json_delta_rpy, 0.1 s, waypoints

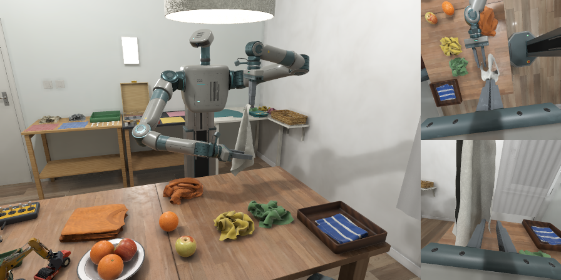R 580 87 207, -1 97 -25, 100 1 0, 31. L 525 116 478, 0 0 -100, -100 -1 0, 2. Base. Camera 1727 -461 712, -91 27 -32, 28 96 0

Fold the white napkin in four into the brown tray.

{"right": {"position": {"x": -0.3, "y": 0.7, "z": 0.2}, "grip": 0.00}, "left": {"position": {"x": -0.5, "y": -0.2, "z": 0.4}, "rotation": {"roll": -0.3, "pitch": -0.1, "yaw": 0.4}, "grip": 0.00}, "base": {"forward": 0.4, "left": 0.0, "turn_left": 0.0}}
